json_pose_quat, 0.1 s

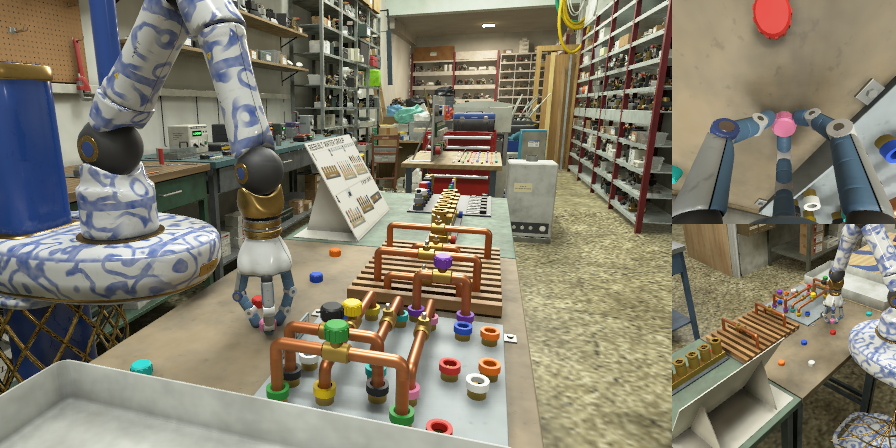R 404 -68 -10, 1 0 -100, 100 1 1, 23, tips 0 -20 147, 17 10 148, -16 9 147. Base. Camera 738 -719 338, -30 92 -24, 95 31 -1
{"arm": {"position": [0.404, -0.068, -0.010], "rotation": [0.001, 0.705, 0.709, 0.004], "gripper": 0.023, "thumb": [0.000, -0.020, 0.147], "index": [0.017, 0.010, 0.148], "middle": [-0.016, 0.009, 0.147]}, "base": [0.000, 0.000, 0.000]}

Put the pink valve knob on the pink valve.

{"arm": {"position": [0.404, -0.068, -0.012], "rotation": [0.001, 0.705, 0.710, 0.003], "gripper": 0.006, "thumb": [0.000, -0.006, 0.140], "index": [-0.001, 0.000, 0.138], "middle": [0.001, -0.001, 0.137]}}
